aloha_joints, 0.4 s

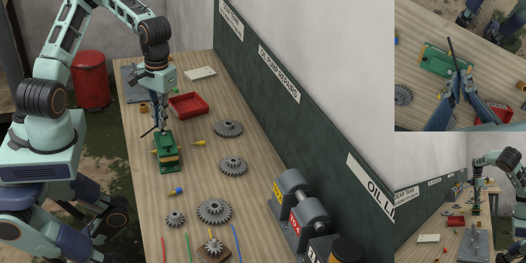R joints 109 -54 70 125 50 83 72, 358 -30 98, 0 -1 -100, -76 65 0, 4. Torso joints 251. Base. Camera 387 -1051 814, 6 80 -60, 100 -8 0
[1.910, -0.943, 1.226, 2.185, 0.866, 1.451, 1.257, 0.03, 0.251, 0.000, 0.000, 0.000]

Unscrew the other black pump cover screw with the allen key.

[1.834, -0.702, 1.312, 2.170, 0.713, 1.271, 0.549, 0.00, 0.251, 0.000, 0.000, 0.000]
